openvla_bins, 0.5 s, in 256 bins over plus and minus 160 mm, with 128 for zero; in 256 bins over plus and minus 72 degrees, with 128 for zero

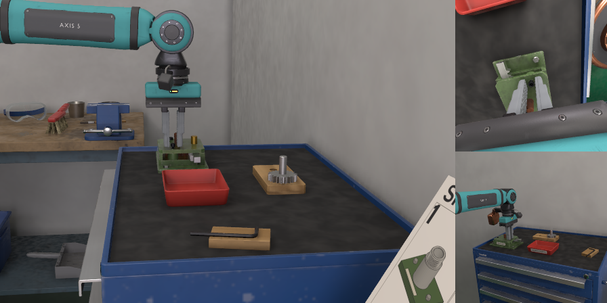R -114 -23 1223, -2 97 23, -99 2 -16, 16. Camera 1277, 1 -97 -23

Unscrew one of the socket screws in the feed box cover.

128 128 127 127 230 152 37
